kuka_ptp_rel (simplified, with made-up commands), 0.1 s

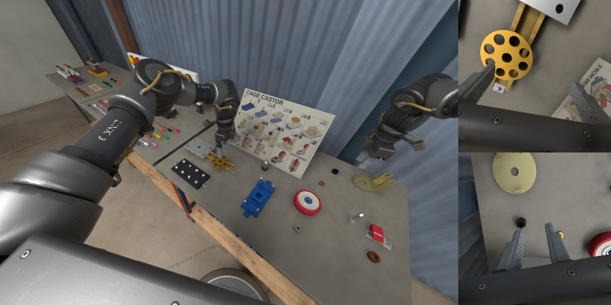R joints 107 32 -123 65 -74 22 38, 630 -396 138, 1 0 -100, -99 12 -1, 31. L joints 101 6 -127 61 -62 26 47, 648 160 76, 0 0 -100, 98 -18 0, 110. Torso joints 739. Base. Camera 129 18 597, 68 16 -72, 23 -97 0

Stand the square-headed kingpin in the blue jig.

R: PTP_REL {A1 -0.24, A2 -1.65, A3 1.34, A4 1.82, A5 -0.16, A6 -0.82, A7 3.05}
L: PTP_REL {A1 -0.65, A2 1.88, A3 0.25, A4 -1.46, A5 -0.78, A6 -0.04, A7 -4.99}
